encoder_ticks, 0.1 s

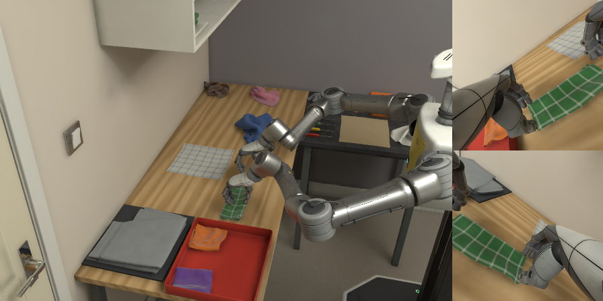R joints 68 43 -76 97 41 -66 78, 743 -112 87, 0 3 -100, 100 1 0, 36, tips 14 25 134, 25 77 135, 7 77 135, -11 77 131. L joints 65 41 -72 97 39 -71 78, 736 96 89, 0 -4 -100, -100 -1 0, 35, tips 14 -25 134, 24 -76 135, 7 -76 135, -11 -77 132. Torso joints 678. Base. Camera 428 1484 1195, 21 -82 -53, -97 -25 0
2823,2542,1180,3150,2514,1293,2939,36,14,25,134,25,77,135,7,77,135,-11,77,131,2792,2511,1232,3156,2491,1239,2932,35,14,-25,134,24,-76,135,7,-76,135,-11,-77,132,678,0,0,2048

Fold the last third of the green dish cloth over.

2807,2526,1185,3116,2503,1331,2938,36,14,25,134,25,77,135,7,77,135,-11,77,131,2778,2495,1237,3117,2480,1283,2928,35,14,-25,134,24,-76,135,7,-76,135,-11,-77,132,678,0,0,2048
